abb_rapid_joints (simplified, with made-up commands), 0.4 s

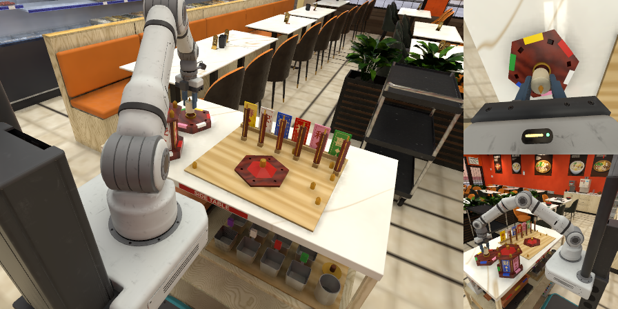R joints -27 51 74 0 54 28, 651 295 992, 1 0 -100, -2 -100 0, 36. Torso joints 606. Base. Camera -255 -366 1528, 73 36 -58, 48 -88 6
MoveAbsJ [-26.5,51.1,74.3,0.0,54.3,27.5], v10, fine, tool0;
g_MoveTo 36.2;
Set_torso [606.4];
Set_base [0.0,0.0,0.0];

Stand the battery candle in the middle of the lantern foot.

MoveAbsJ [-26.2,52.5,74.4,0.0,52.7,27.2], v50, fine, tool0;
g_MoveTo 26.3;
Set_base [-0.1,0.0,0.0];
